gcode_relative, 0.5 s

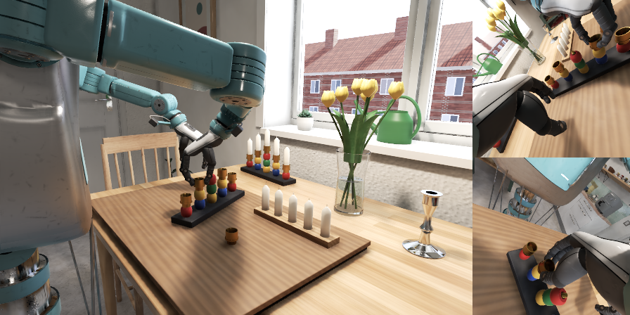R 432 -11 125, 0 -1 -100, -79 62 0, 22, tips 15 28 124, 24 64 125, 6 65 125. L 519 160 124, 0 0 -100, -64 76 0, 52, tips 15 -13 124, 24 -80 126, 6 -80 125. Base. Camera 19 -706 374, 60 77 -23, 79 -62 0

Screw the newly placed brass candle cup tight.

T1 G91 G1 X-0.2 Y-0.6 Z-0.7 A0.2 B-0.1 C-47.0 S5.8
T1 M100 (thumb) 2.0 10.2 -4.9
T1 M100 (index) -1.2 -5.5 -1.9
T1 M100 (middle) 0.3 -5.5 -2.7
